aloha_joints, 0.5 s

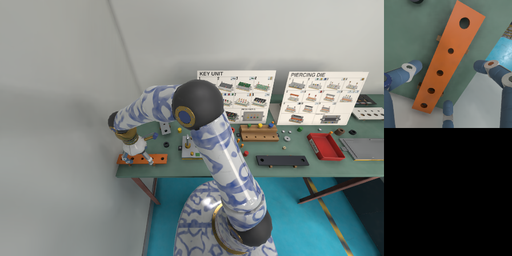R joints -38 33 24 100 -17 51 -107, 328 385 66, 0 -2 -100, -100 8 0, 87, tips 0 -52 146, 45 26 147, -45 26 147. Torso joints 520. Base. Camera 15 151 687, 61 0 -79, 0 -100 0
[-0.656, 0.571, 0.411, 1.746, -0.291, 0.897, -1.867, 0.61, 0.000, -0.052, 0.146, 0.045, 0.026, 0.147, -0.045, 0.026, 0.147, 0.520, 0.000, 0.000, 0.000]

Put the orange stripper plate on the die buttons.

[-0.654, 0.586, 0.430, 1.734, -0.309, 0.898, -1.926, 0.62, 0.000, -0.052, 0.146, 0.045, 0.026, 0.147, -0.045, 0.026, 0.147, 0.520, 0.000, 0.000, 0.000]
